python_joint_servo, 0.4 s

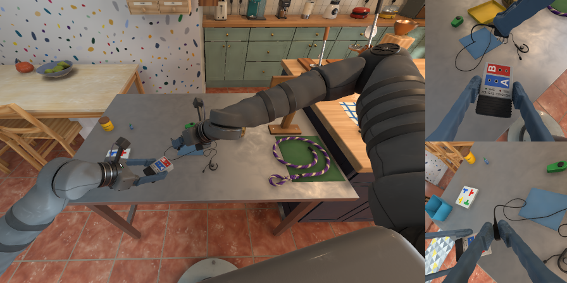R joints 102 37 -114 127 -151 50 83, 509 3 165, 50 52 -69, 42 -85 -33, 8. L joints 24 47 -35 134 -147 80 -24, 456 94 112, 41 -59 -69, -86 -51 -7, 54. Camera 97 -20 606, 65 -17 -74, -25 -97 0
right.servo_j([1.787, 0.643, -1.998, 2.221, -2.637, 0.879, 1.457])
right.gripper.move(0.008)
left.servo_j([0.425, 0.816, -0.610, 2.336, -2.572, 1.394, -0.423])
left.gripper.move(0.054)

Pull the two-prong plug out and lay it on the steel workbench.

right.servo_j([1.504, 0.771, -1.930, 2.102, -2.655, 0.571, 1.592])
right.gripper.move(0.000)
left.servo_j([0.427, 0.816, -0.611, 2.336, -2.573, 1.396, -0.422])
left.gripper.move(0.044)
